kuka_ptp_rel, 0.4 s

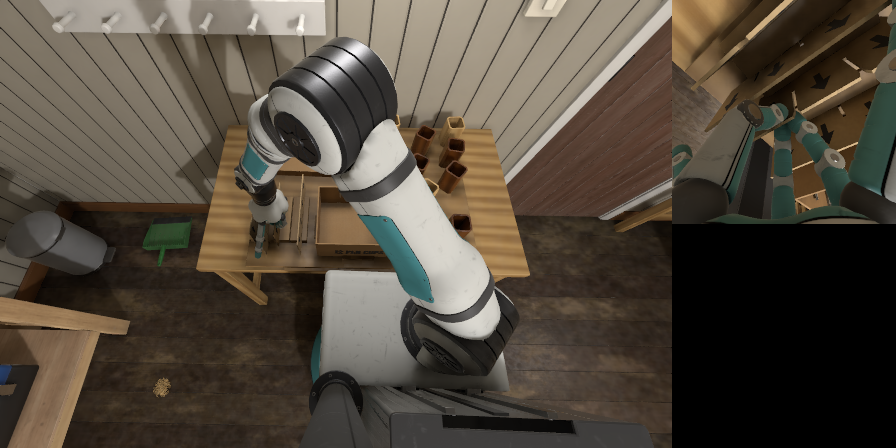R joints -51 40 110 1 30 139, 371 387 107, 0 0 -100, 2 -100 0, 0, tips 0 -7 146, 110 -36 131, 5 6 148, -6 6 147, -109 -35 133. Torso joints 759. Base. Camera 2 192 902, 42 1 -91, 4 -100 0

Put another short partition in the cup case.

PTP_REL {A1 0.02, A2 -4.76, A3 1.09, A4 -0.07, A5 3.66, A6 0.06}
GRIP(11.0)
SET_thumb({thumb_x 0.0, thumb_y -0.7, thumb_z 1.0})
SET_index({index_x -6.9, index_y 2.0, index_z 5.1})
SET_middle({middle_x -1.0, middle_y -1.0, middle_z 1.5})
SET_ring({ring_x -0.1, ring_y 1.2, ring_z 1.0})
SET_little({little_x 6.1, little_y 2.1, little_z 4.2})
